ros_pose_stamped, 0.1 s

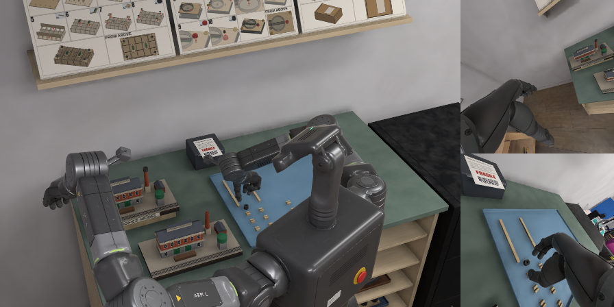R 498 -279 78, 0 0 -100, 20 -98 0, 30, tips 15 24 125, 24 69 126, 6 69 125, -9 40 66, -21 39 60. L 382 396 501, 0 0 -100, -100 0 0, 96, tips 15 12 123, 21 -106 124, 4 -106 125, -13 -107 122, -28 -104 102. Base. Camera -587 888 1454, 56 -57 -60, -71 -71 1
right_pose: {position: {x: 0.4980, y: -0.2791, z: 0.0781}, orientation: {x: -0.995, y: -0.103, z: 0.000, w: 0.001}}
right_gripper: {position: 0.0301}
right_thumb: {thumb_x: 0.0150, thumb_y: 0.0242, thumb_z: 0.1245}
right_index: {index_x: 0.0239, index_y: 0.0693, index_z: 0.1255}
right_middle: {middle_x: 0.0060, middle_y: 0.0694, middle_z: 0.1253}
right_ring: {ring_x: -0.0094, ring_y: 0.0399, ring_z: 0.0657}
right_little: {little_x: -0.0210, little_y: 0.0390, little_z: 0.0595}
left_pose: {position: {x: 0.3823, y: 0.3957, z: 0.5006}, orientation: {x: 0.707, y: -0.707, z: 0.000, w: 0.002}}
left_gripper: {position: 0.0960}
left_thumb: {thumb_x: 0.0150, thumb_y: 0.0120, thumb_z: 0.1231}
left_index: {index_x: 0.0211, index_y: -0.1056, index_z: 0.1242}
left_middle: {middle_x: 0.0040, middle_y: -0.1062, middle_z: 0.1253}
left_ring: {ring_x: -0.0125, ring_y: -0.1069, ring_z: 0.1215}
left_little: {little_x: -0.0281, little_y: -0.1044, little_z: 0.1022}
base: {forward: 0.0000, left: 0.0000, turn_left: 0.000}

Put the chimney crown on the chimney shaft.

right_pose: {position: {x: 0.4986, y: -0.2940, z: 0.0582}, orientation: {x: -0.998, y: -0.065, z: 0.000, w: 0.000}}
right_gripper: {position: 0.0304}
right_thumb: {thumb_x: 0.0150, thumb_y: 0.0235, thumb_z: 0.1245}
right_index: {index_x: 0.0239, index_y: 0.0694, index_z: 0.1255}
right_little: {little_x: -0.0208, little_y: 0.0391, little_z: 0.0596}
left_pose: {position: {x: 0.3822, y: 0.3953, z: 0.5008}, orientation: {x: 0.707, y: -0.707, z: 0.000, w: 0.003}}
